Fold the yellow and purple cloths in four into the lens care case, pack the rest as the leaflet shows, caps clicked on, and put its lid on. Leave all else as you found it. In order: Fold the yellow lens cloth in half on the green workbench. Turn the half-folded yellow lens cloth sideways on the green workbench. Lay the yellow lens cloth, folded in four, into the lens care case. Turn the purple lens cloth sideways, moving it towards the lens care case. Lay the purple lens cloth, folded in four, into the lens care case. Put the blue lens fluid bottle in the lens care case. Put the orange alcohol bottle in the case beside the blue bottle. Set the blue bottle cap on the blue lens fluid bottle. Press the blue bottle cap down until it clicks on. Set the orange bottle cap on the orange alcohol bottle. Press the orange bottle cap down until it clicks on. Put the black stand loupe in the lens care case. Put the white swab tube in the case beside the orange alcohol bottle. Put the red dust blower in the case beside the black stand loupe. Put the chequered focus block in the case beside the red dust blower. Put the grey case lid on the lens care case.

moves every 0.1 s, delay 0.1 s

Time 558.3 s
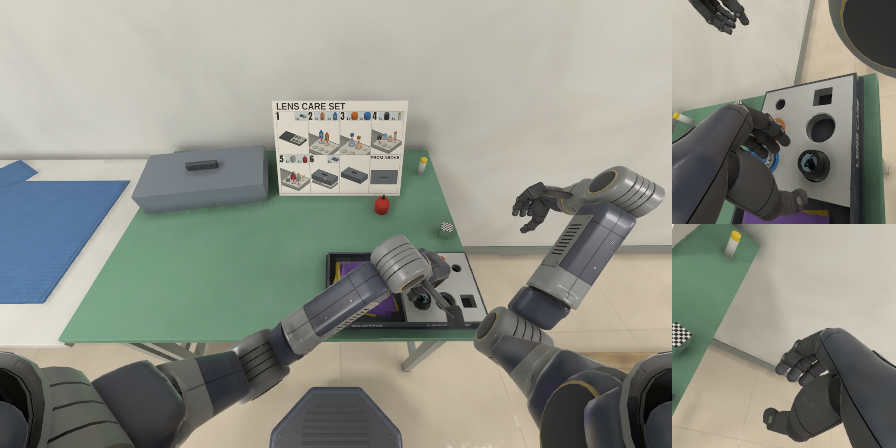C553 R615627350500600500518500598039t515520625i522573626m503574626r487575622l472576610e574621276 L546639309500600500418500442050t515486625i521420626m504420626r488420622l472418609e463627268 E500552

L452487499500489500500t500496499i500503500m500502499
L454489499501489500500t500501500i500501500m500501500l500501500
L457491500501489500500
L459492502501490500500
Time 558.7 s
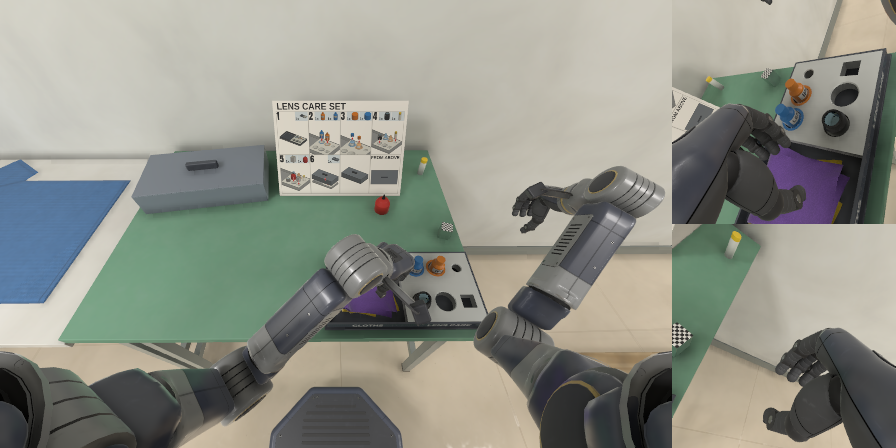C553 R616627350500600500518500598039t515520625i522573626m503574626r487575622l472576610e574621276 L527633310501600501430501429045t515482624i521423625m504422625r488422622l472419609e456631261 E500552

L460492503501490500500
L459492504501490500500
L459493506502490500500i500501500m500501500
L459493507502490500500i500500501m501500500r500501500l500501500
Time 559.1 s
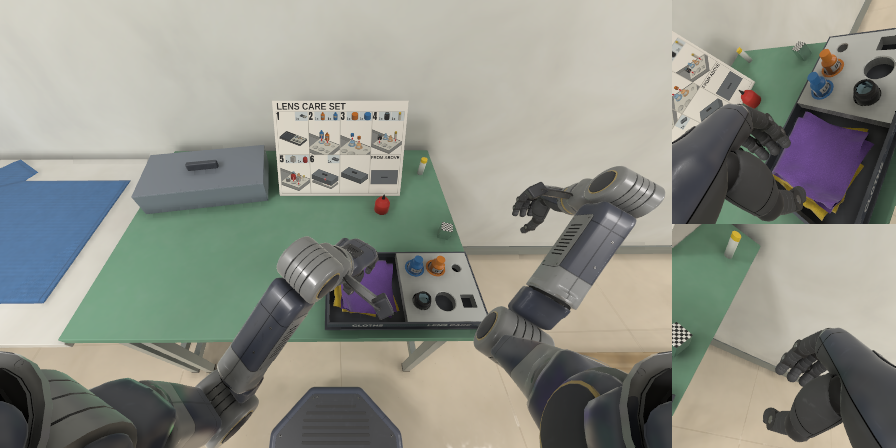C553 R616627350500600500518500598039t515520625i522573626m503574626r487575622l472576610e574621276 L509629311501600503442503419046t515483624i521422625m504422625r488422622l472420609e450633254 E500552

L459493508501490499500t500495500i500502500m500501500
L459495509501490499500t500499500i500501500
L459496511502490500500t500501500
L459496512502489500500t500502500
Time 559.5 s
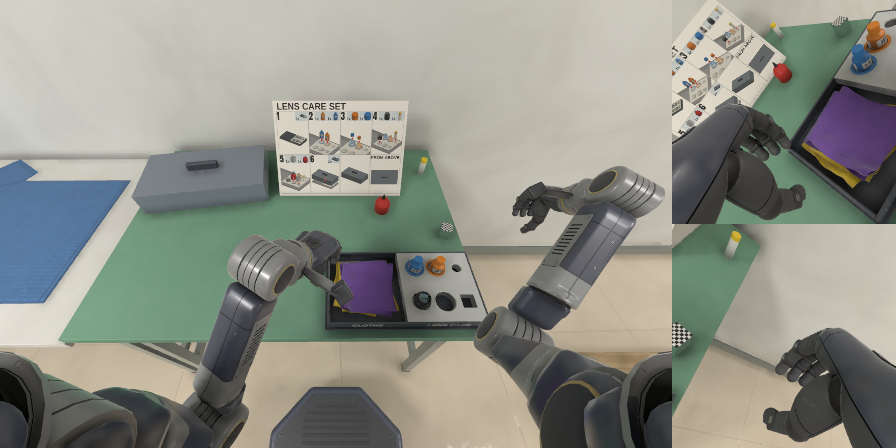C553 R616627350500600500518500598039t515520625i522573626m503574626r487575622l472576610e574621276 L489626316502600506457506410042t515481624i521424625m504423625r488423622l472421609e447635248 E500552

L460497511501490499500
L464498510501492499500
L471498509501493500500
L479499506501495500500
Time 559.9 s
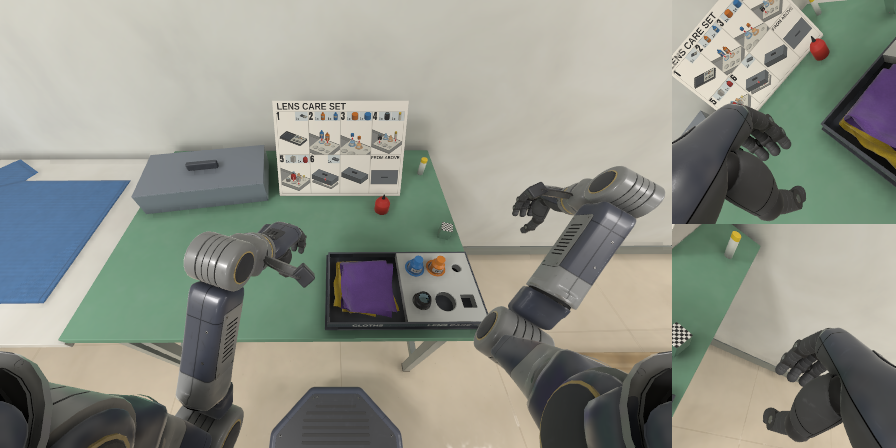C553 R616627350500600500518500598039t515520625i522573626m503574626r487575622l472576610e575621276 L472625322503600508470508405044t515483624i521424625m504423625r488423622l472421609e446635246 E500552

L489499503501497500500
hold
L499499499
hold
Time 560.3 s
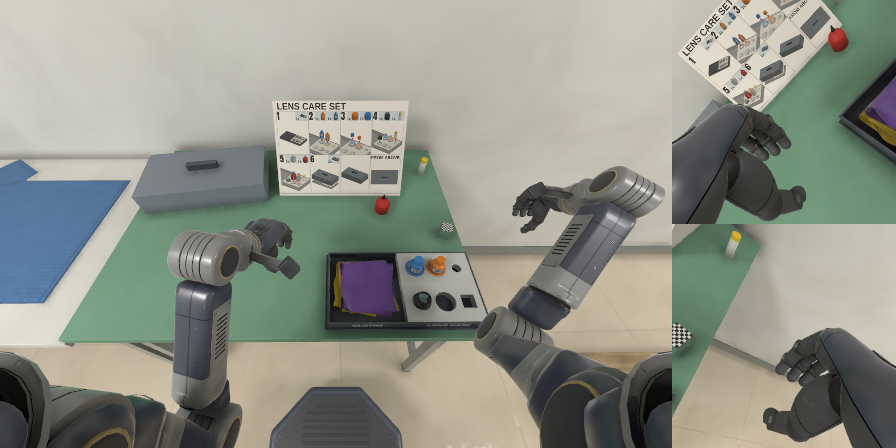C553 R616627350500600500518500598039t515520625i522573626m503574626r487575622l472576610e575621276 L468625323502600509474509404044t515483624i521424625m504423625r488423622l472421609e446635246 E500552

B501500501
B506498510
B516496527
B526495544
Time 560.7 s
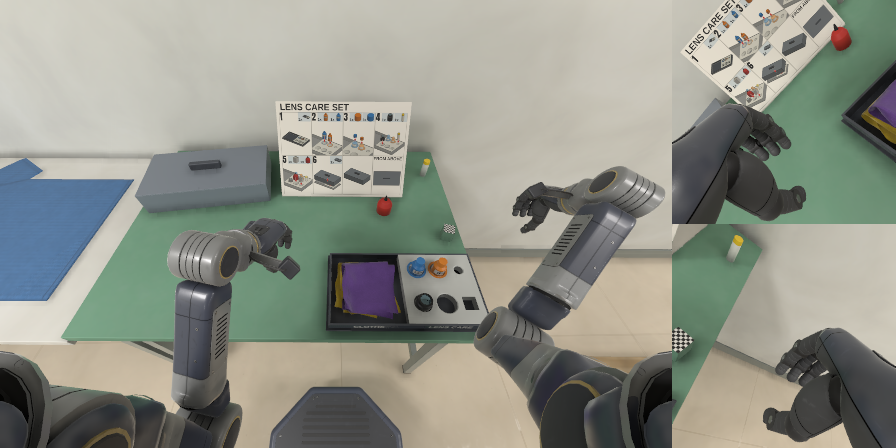C552 R616627351500600500518500598039t515520625i522573626m503574626r487575622l472576610e575621276 L468625324502600509474509404044t515483624i521424625m504423625r488423622l472421609e446635247 E500552

L500502504 B533494555
B536493559
B534493556
B527494546
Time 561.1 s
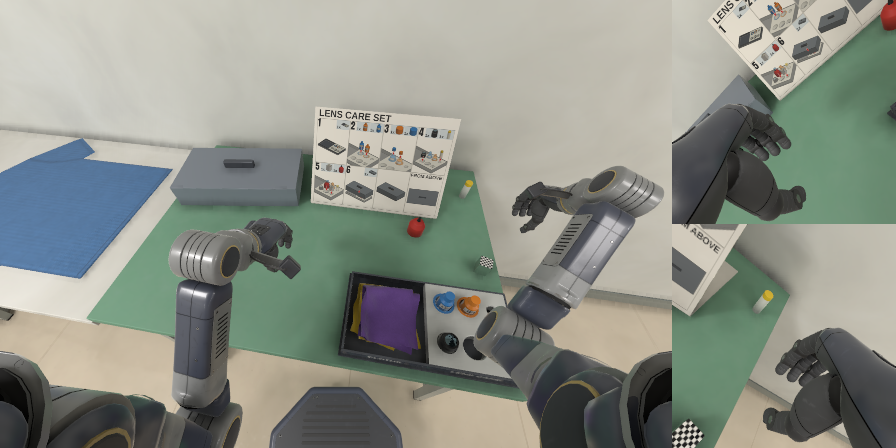C553 R616628350500600500518500598039t515520625i522573626m503574626r487575622l472576610e575621272 L468625323502600508474509404044t515483624i521424625m504423625r488423622l472421609e446635244 E500552

B517496529
B506499511
hold
hold
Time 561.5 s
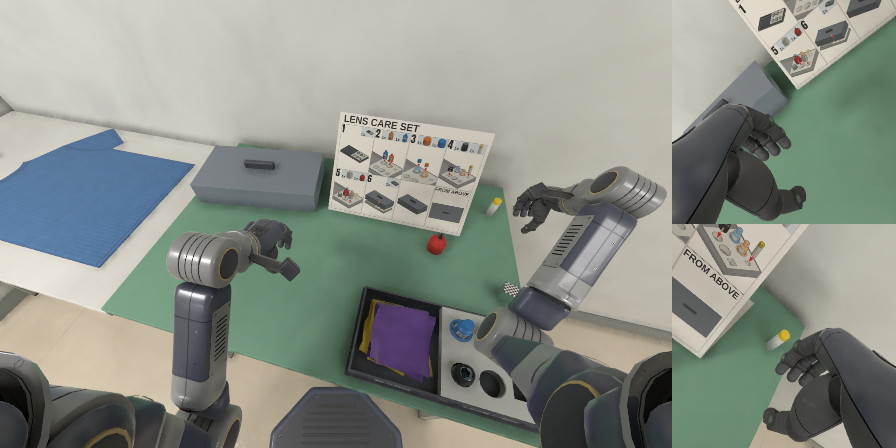C553 R616627349500600500518500598039t515520625i522573626m503574626r487575622l472576610e574621275 L468625322502600509474509404044t515483624i521424625m504423625r488423622l472421609e446635244 E500552

hold
hold
hold
hold
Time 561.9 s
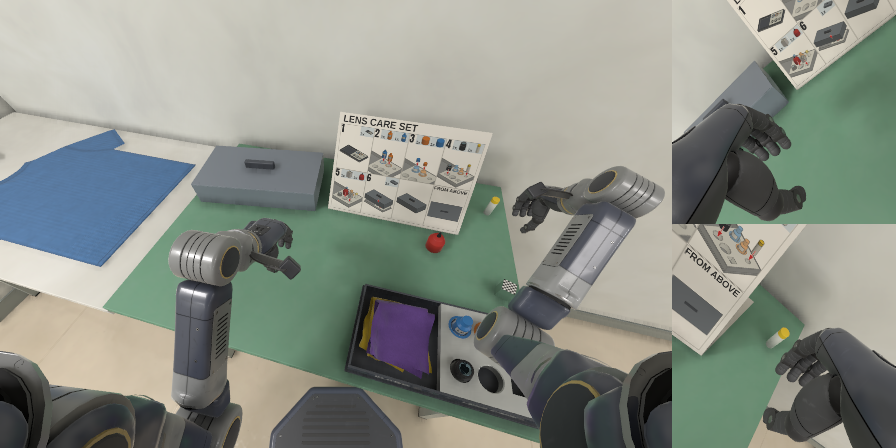C553 R616627350500600500518500598039t515520625i522573626m503574626r487575622l472576610e575621276 L468625323502600509474509404044t515483624i521424625m504423625r488423622l472421609e446635246 E500552

hold
hold
hold
R500499506
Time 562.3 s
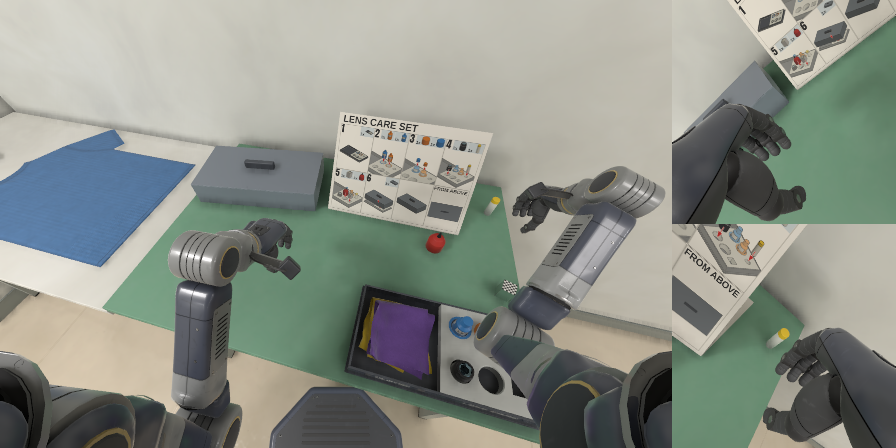C553 R616627350500600500518500598039t515520625i522573626m503574626r487575622l472576610e575621276 L468625323502600509474509404044t515483624i521424625m504423625r488423622l472421609e446635246 E500552

R502500514501501500500
R503501520502502499500
R504502523502502499500
R504503526503502499500
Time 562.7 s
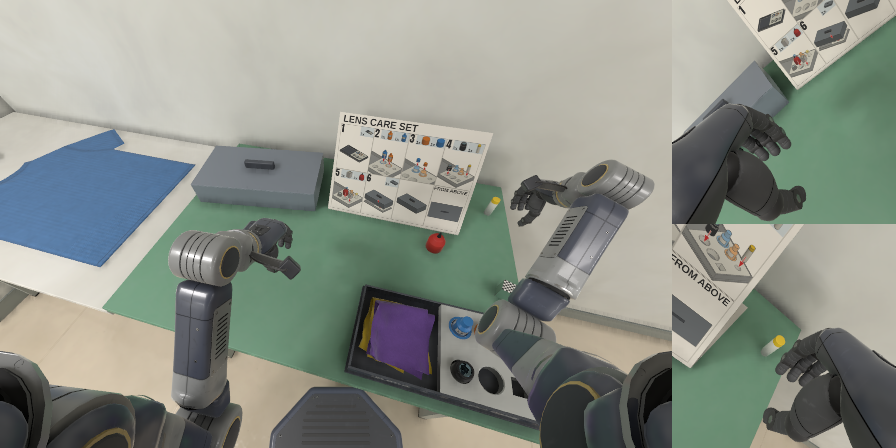C553 R617628358501600502520498598039t515520625i522573626m503574626r487575622l472576610e576618280 L468625323502600509474509404044t515483624i521424625m504423625r488423622l472421609e446635246 E500552

R505504528503503499500
R505506528503503499500
R504506527503502499500
R505508525503502499500
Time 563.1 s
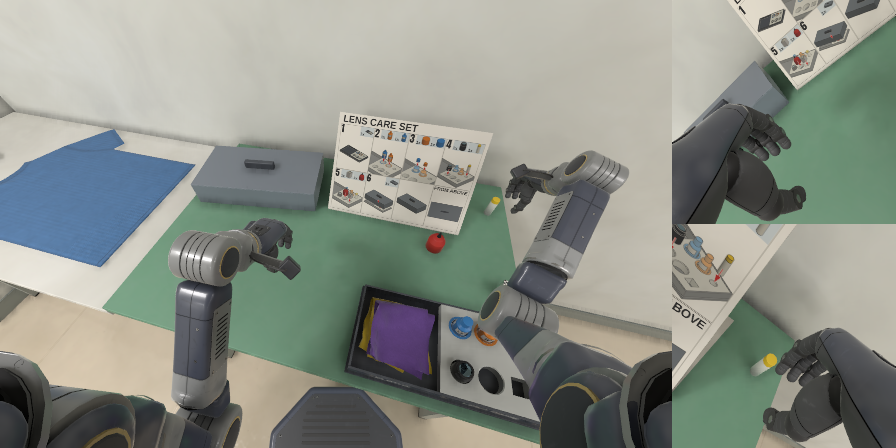C553 R620631370501600505524495597039t515520625i522573626m503574626r487575622l472576610e576615284 L468625323502600509474509404044t515483624i521424625m504423625r488423622l472421609e446635246 E500552

R505509524503503499500
R505511525
R504514526
R504518522
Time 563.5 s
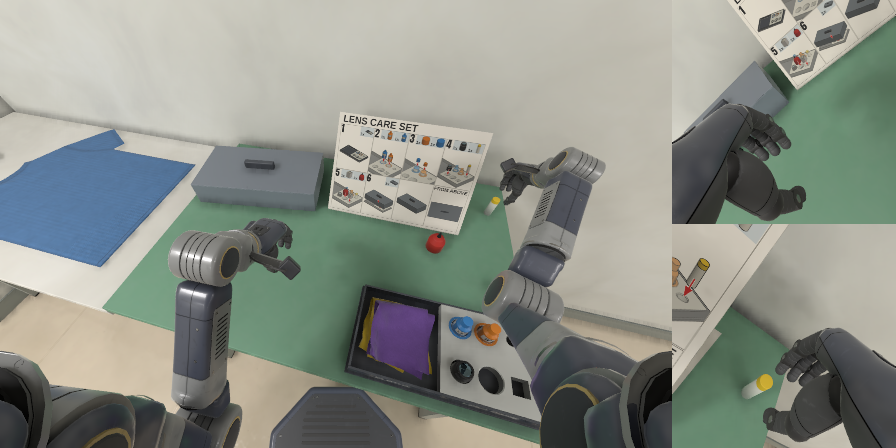C553 R623636382502600508526492596039t515520625i522573626m503574626r487575622l472576610e578610289 L468625323502600509474509404044t515483624i521424625m504423625r488423622l472421609e446635246 E500552

R503521517
R501522508
R499522501
R499519498
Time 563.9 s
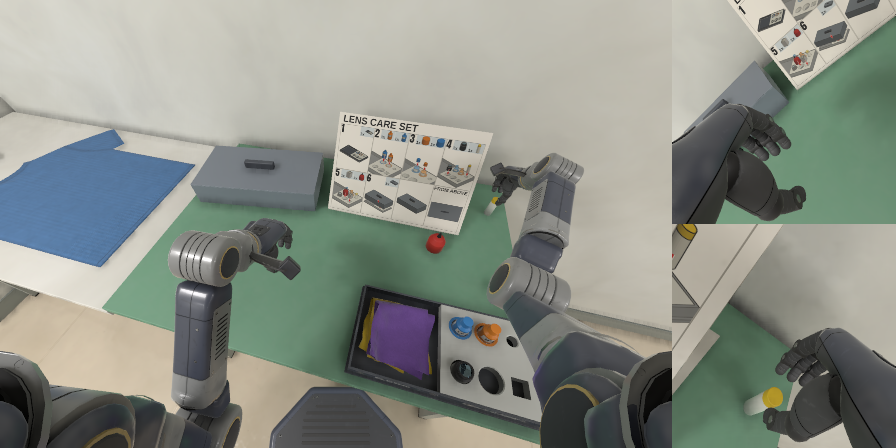C553 R624645388502600508526492596039t515520625i522573626m503574626r487575622l472576610e579605292 L468625323502600509474509404044t515483624i521424625m504423625r488423622l472421609e446635245 E500552

R499515498501500500500
R500508499
hold
R499498499
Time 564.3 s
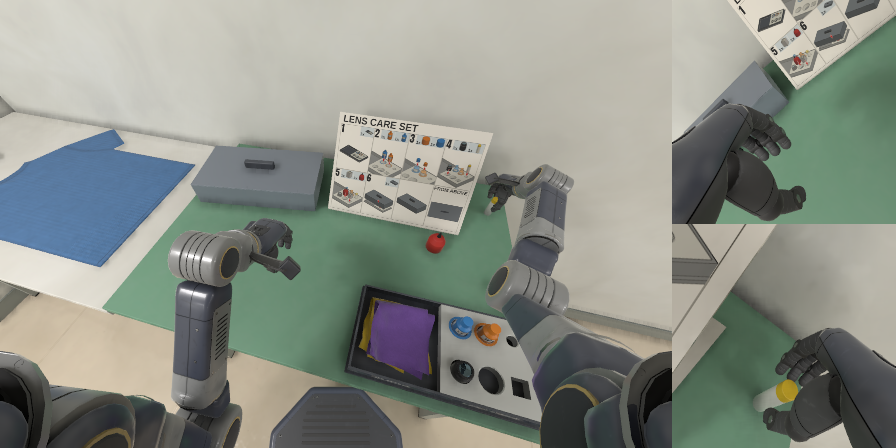C553 R624651388502600508526491596039t515520625i522573626m503574626r487575622l472576610e579607291 L468625323502600509474509404044t515483624i521424625m504423625r488423622l472421609e446635246 E500552

hold
Rt500506500i499493500m501495500r500496500l500497500
Rm501494500r500495500l500496500
Rt500506500i500492500m500494500r500495500
Rt500506499i500492499m500494499r500495500l500495500
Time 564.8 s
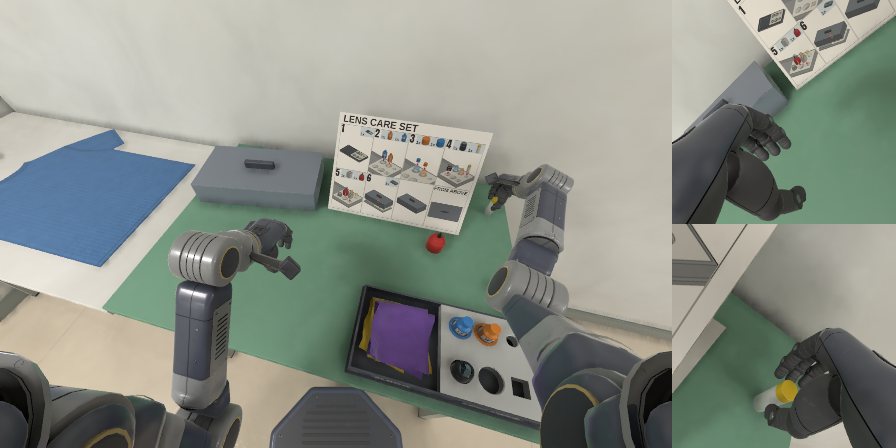C553 R624651388502600508526491596027t515525625i521566626m504568626r488570622l472572610e579607291 L468625323502600509474509404044t515483624i521424625m504423625r488423622l472421609e446635246 E500552

Rt500505500i500492500m500494500r500495500l500495500
Rt500505500i500493500m500495500r500495500l500495500
Rt500504500i500494500m500495500r500495500l500494500
Rt500499500i500498499m500494500r500495500l500494500
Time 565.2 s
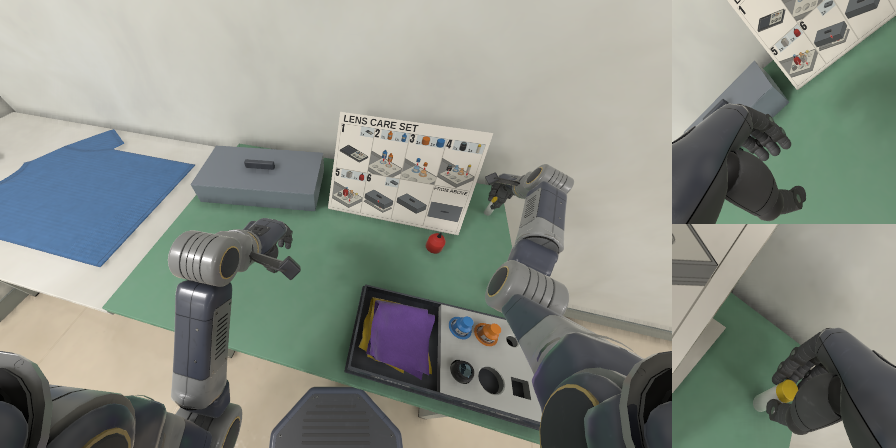C553 R624651388502600508526491596016t515529625i521559626m504562626r488564622l472566610e579607291 L468625323502600509474509404044t515483624i521424625m504423625r488423622l472421609e446635246 E500552

Rt500503499i500496499m500499500r500492500l501490500
Rt501509497i500495498m500500499r500491500l501491500
Rt501514496i500494498m500500498
Rt501511498
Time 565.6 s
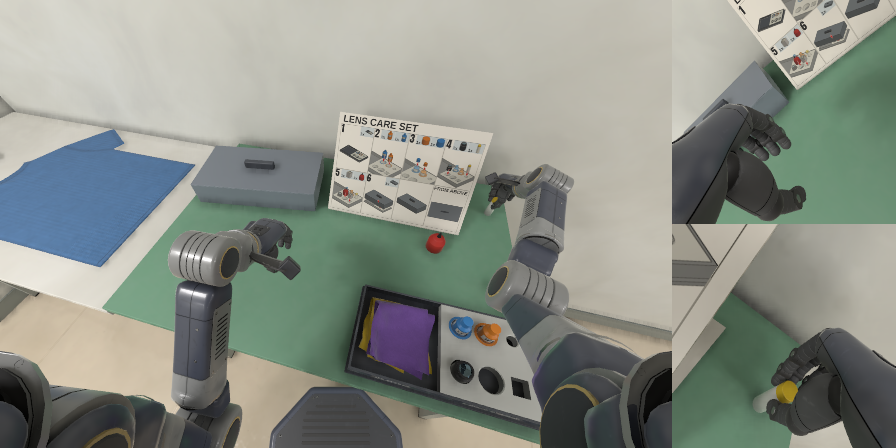C553 R624651388502600508526491596015t515530624i521558626m504562626r487556622l473557610e579607291 L468625323502600509474509404044t515483624i521424625m504423625r488423622l472421609e446635246 E500552

Rt501508499m500497499
Rm500496499
Rt502507498
hold
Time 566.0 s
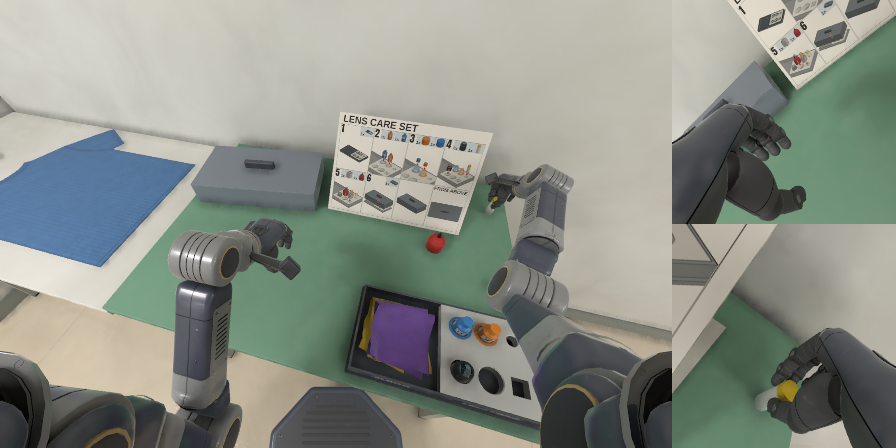C553 R624651388502600508526491596014t515531625i522557626m504562625r488554622l473555610e579607291 L468625323502600509474509404044t515483624i521424625m504423625r488423622l472421609e446635246 E500552

hold
R499490498t501509498
R499481498
R498476496t500509497
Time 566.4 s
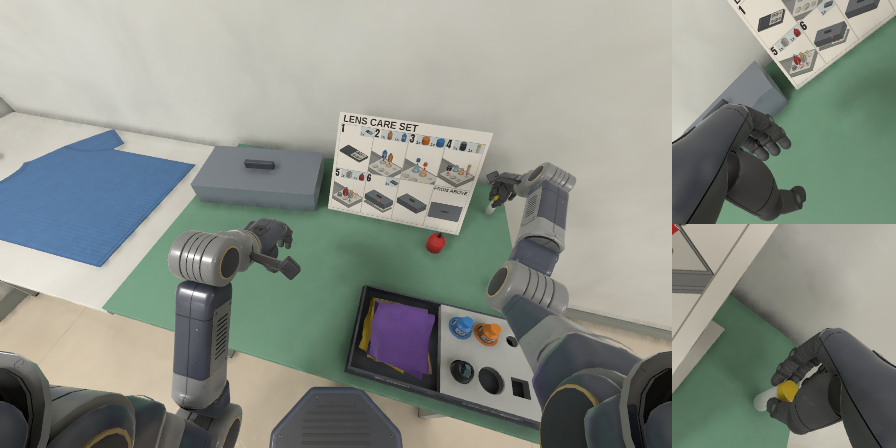C553 R624648388502600509526491596014t515531624i522557626m504562625r488554622l473555610e579607291 L468625323502600509474509404044t515483624i521424625m504423625r488423622l472421609e446635245 E500552

R497473492
R493473482t501510497i499494498
R490475472
R487480465t501511497i499493498m501496498
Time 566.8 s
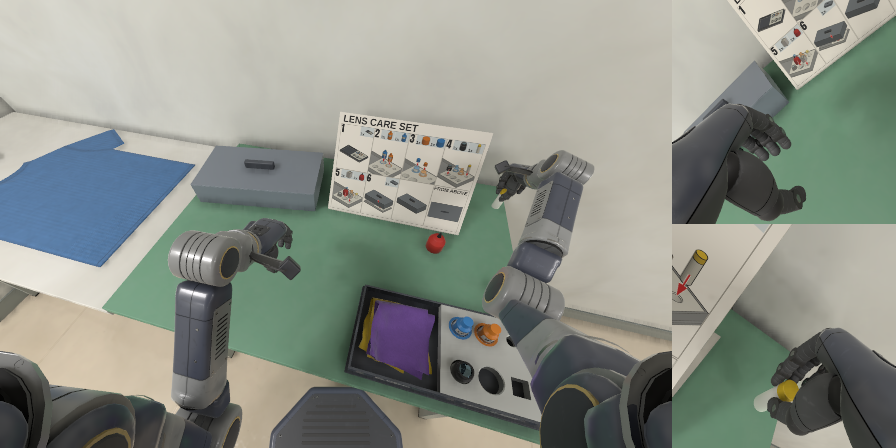C553 R621636381503600509526491596013t515531624i522557626m504562625r488554622l473555610e577611288 L468625323502600509474509404044t515483624i521424625m504423625r488423622l472421609e446635245 E500552

R486484463
R484489465500497500500
R482493468499493500500
R480495469499492501500
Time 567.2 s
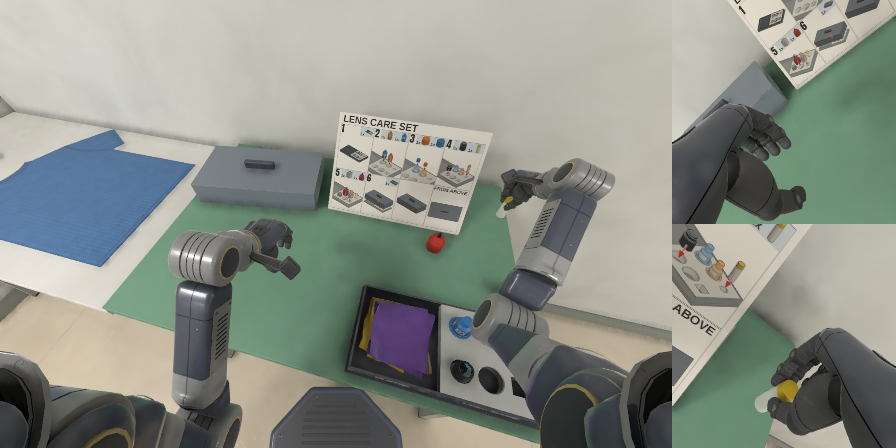C553 R615631368503600509523490597013t515531624i521557626m504562625r488554622l473555610e573618281 L468625323502600509474509404044t515483624i521424625m504423625r488423622l472421609e446635246 E500552

R477495470500492501500
R473496471500492500500
R470497472499492500500
R469498475499492500500
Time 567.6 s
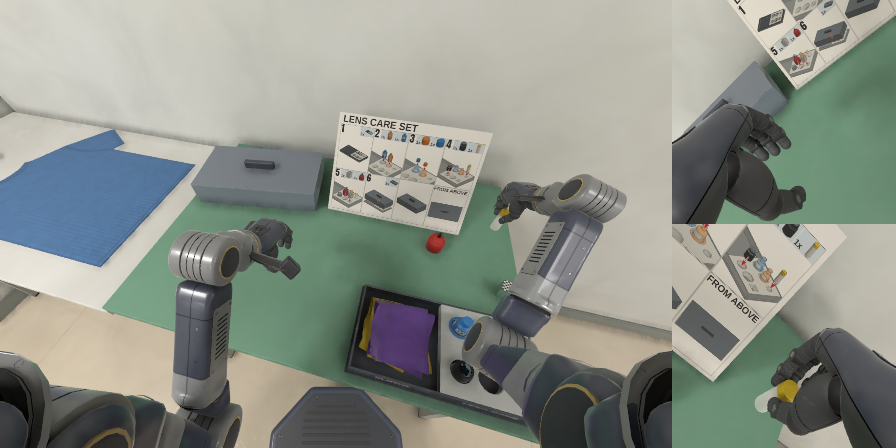C553 R603629353502600509510491599013t515531624i522557626m504562625r488554622l473555610e568626271 L468625323502600509474509404044t515483624i521424625m504423625r488423622l472421609e446635246 E500552

R471498478499493500500
R476499482500494501500
R482500486500496501500
R490499492
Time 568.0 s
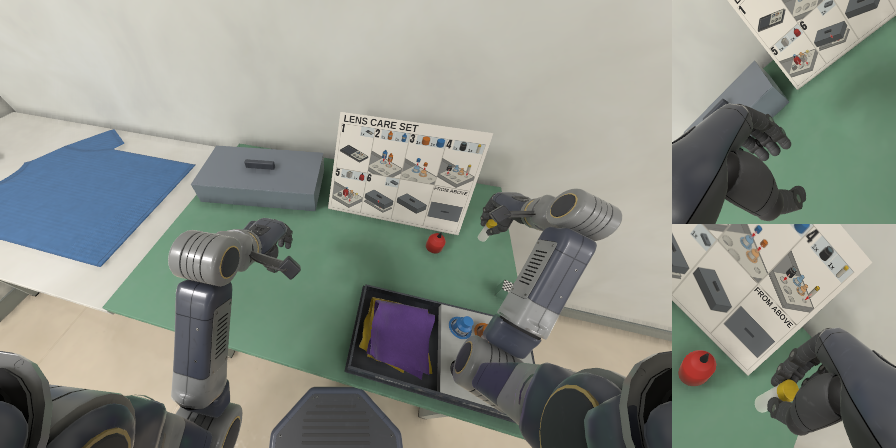C553 R593629346501600509502491600013t515531624i522557626m504562625r488554622l473555610e565629266 L468625323502600509474509404044t515483624i521424625m504423625r488423622l472421609e446635246 E500552

hold
hold
hold
hold
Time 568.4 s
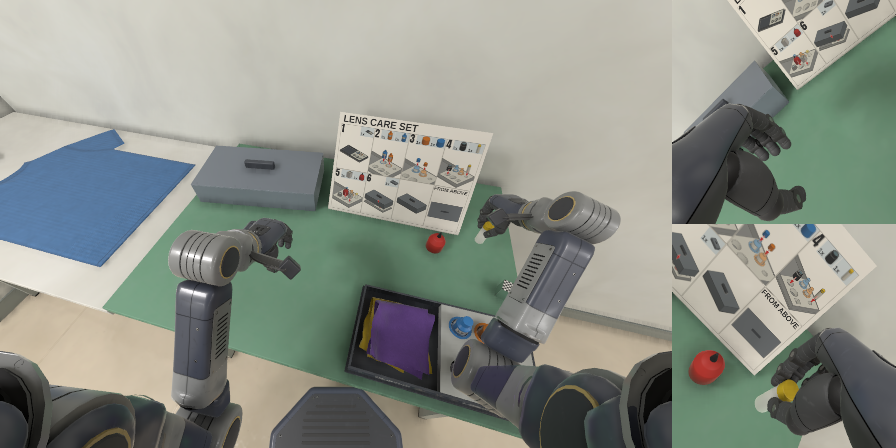C553 R592629345500600509501491600013t515531624i522557626m504562625r488554622l473555610e564630265 L468625323502600509474509404044t515483624i521424625m504423625r488423622l472421609e446635246 E500552

hold
B497501495
B487503482
B474506464
B464509450
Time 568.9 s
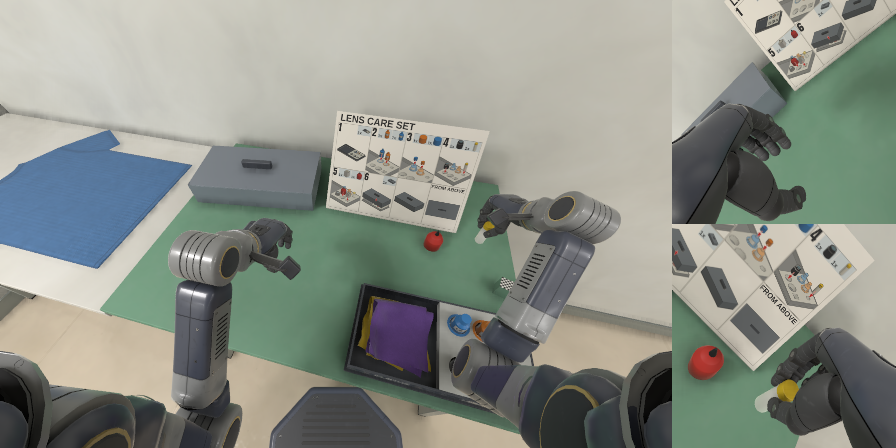C553 R592629344500600508501492600013t515531624i522557626m504562625r488554622l473555610e564629259 L468625322502600508474508404044t515483624i521424625m504423625r488423622l472421609e446635242 E500552

B458511442
B458511442
B463510448
B472507461
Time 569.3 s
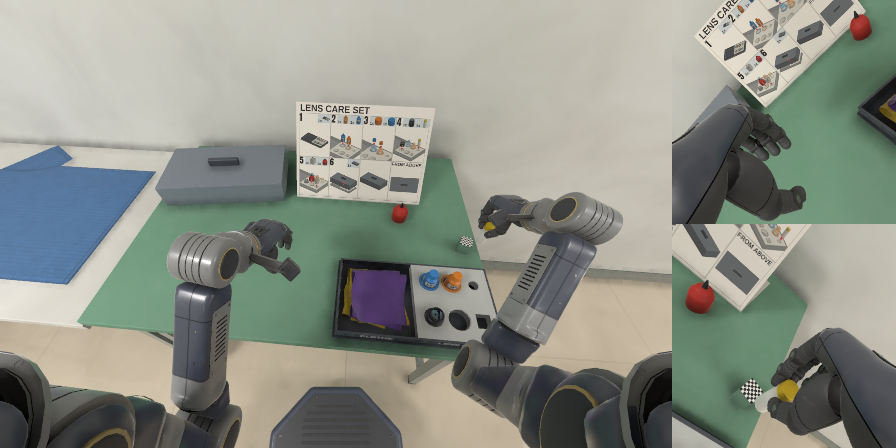C552 R592628345500600509501491600013t515531624i522557626m504562625r488554622l473555610e563630263 L468625323502600509474509404044t515483624i521424625m504423625r488423622l472421609e446635247 E500552

R498502505 B485504478
hold
hold
hold
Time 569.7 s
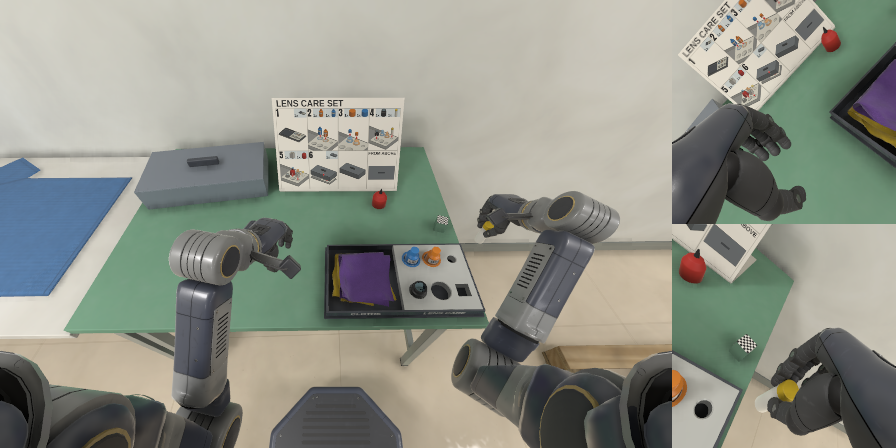C552 R592629346500600509501491600013t515531624i522557626m504562625r488554622l473555610e564630267 L468625324502600509474509404044t515483624i521424625m504423625r488423622l472421609e446635248 E500552

hold
hold
hold
hold
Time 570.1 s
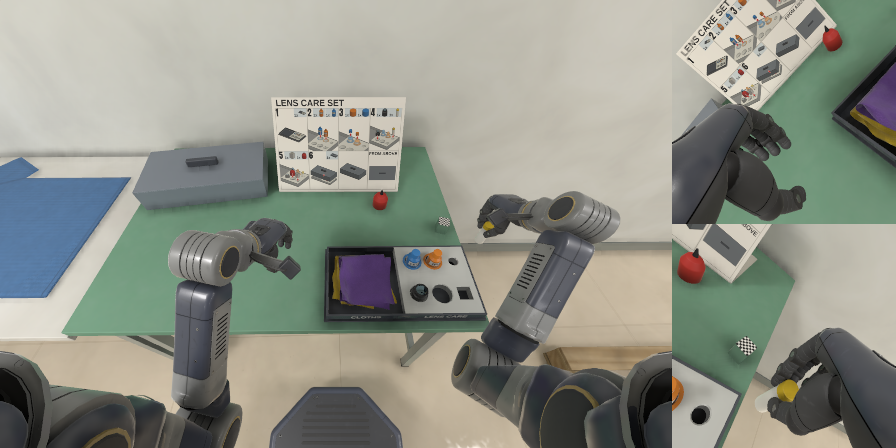C553 R592629345500600509501491600013t515531624i522557626m504562625r488554622l473555610e564630265 L468625323502600509474509404044t515483624i521424625m504423625r488423622l472421609e446635246 E500552

hold
hold
Rt502511497
R497500497
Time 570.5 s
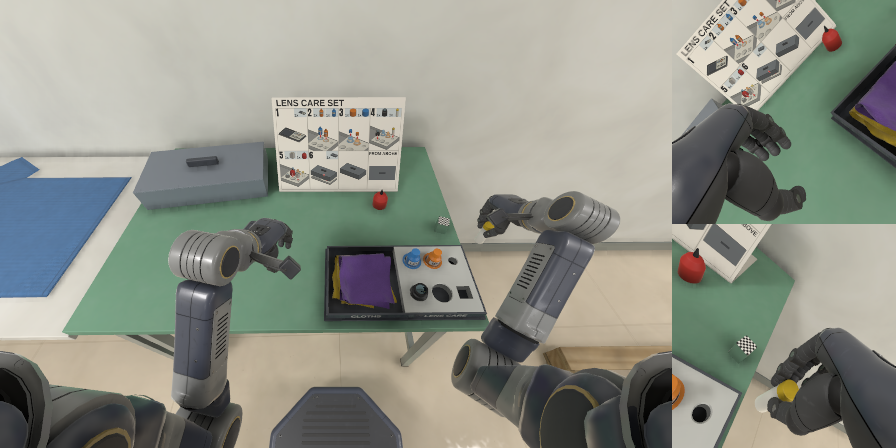C553 R592629345500600509501491600013t515531624i522557626m504562625r488554622l473555610e564630265 L468625323502600509474509404044t515483624i521424625m504423625r488423622l472421609e446635246 E500552

R492501494
R486504492500500501500
R482507491
R481511491500500501500
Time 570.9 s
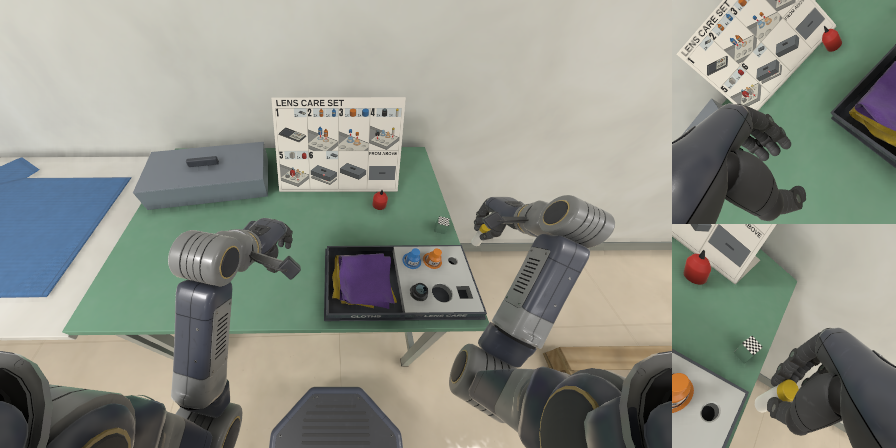C553 R589630343500600509501491600013t515531624i522557626m504562625r488554622l473555610e562631262 L468625323502600509474509404044t515483624i521424625m504423625r488423622l472421609e446635246 E500552

R482514491500500502500
R485516492
R489517493500500501500
R492516495
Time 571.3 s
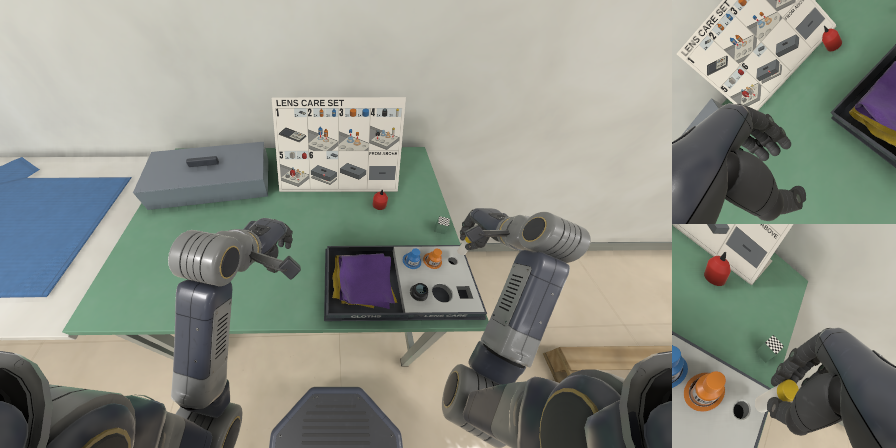C553 R580637340498600509502491600013t515531624i522557626m504562625r488554622l473555610e556634252 L468625323502600509474509404044t515483624i521424625m504423625r488423622l472421609e446635246 E500552

R495513497
R498509498
R499504498
hold
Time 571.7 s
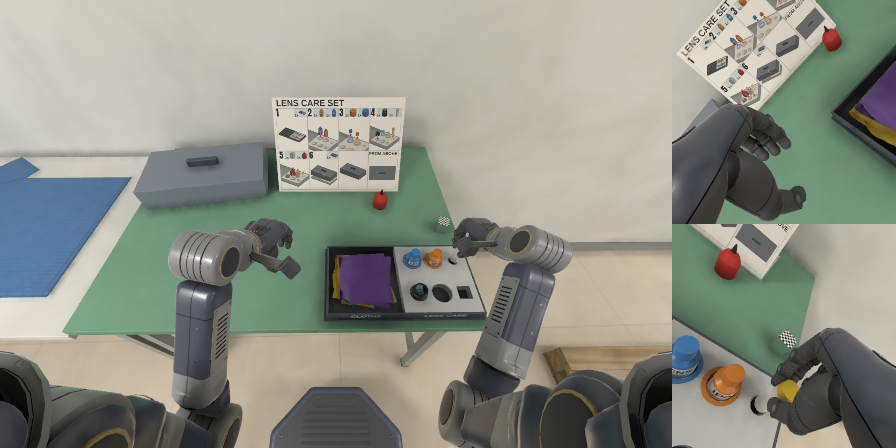C553 R579643339497600509502491600013t515531624i522557626m504562625r488554622l473555610e555634249 L468625323502600509474509404044t515483624i521424625m504423625r488423622l472421609e446635246 E500552

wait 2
R500500500
R500501500
R499502499
R499503499
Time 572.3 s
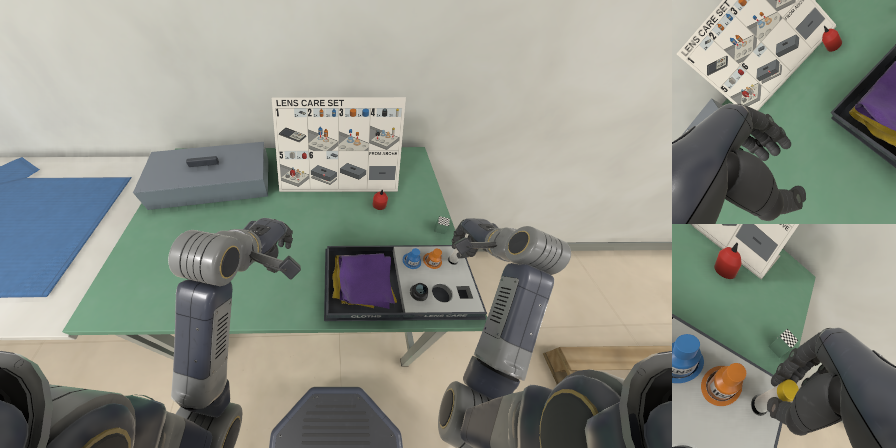C553 R579643339497600509502491600013t515531624i522557626m504562625r488554622l473555610e555634249 L468625323502600509474509404044t515483624i521424625m504423625r488423622l472421609e446635246 E500552

R500503499
R500503499
R500503499
R500503499
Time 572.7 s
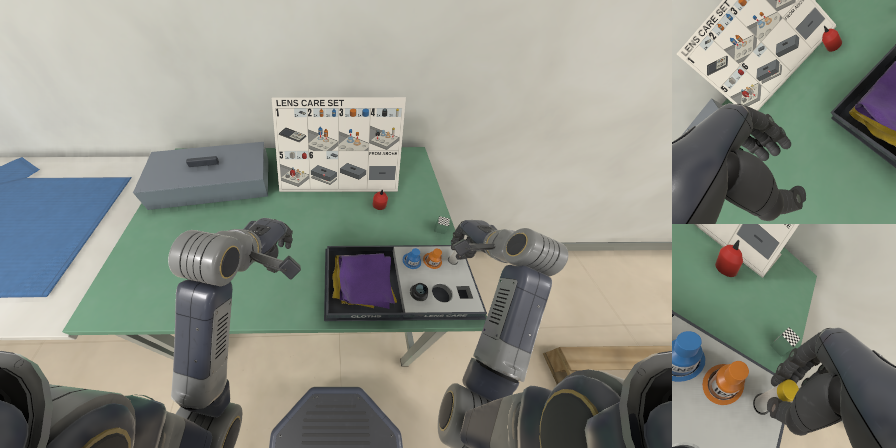C553 R579645339497600509502491600013t515531624i522557626m504562625r488554622l473555610e554634248 L468625323502600509474509404044t515483624i521424625m504423625r488423622l472421609e446635246 E500552

R500502499
R499502499
R499503499
R500503499
